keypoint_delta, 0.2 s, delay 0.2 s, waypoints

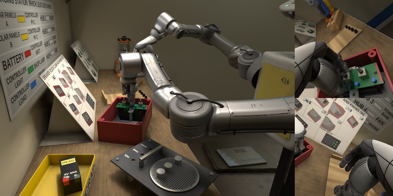R -18 228 1059, 0 100 0, -100 0 -2, 43, tips 14 22 135, 25 80 136, 7 81 136, -11 43 71. L -65 361 877, -1 100 3, 16 3 -99, 9, tips 17 -38 133, 26 -65 135, 7 -62 134, -11 -46 60. Base. Camera 1271, 1 36 93, 100 -2 0

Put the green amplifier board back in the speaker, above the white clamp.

R500501501505500500496500499t500500500i500500500m500499500r500500500 L500501501501500495499499504t500501500i500499500m500499500r500500500 B500500500
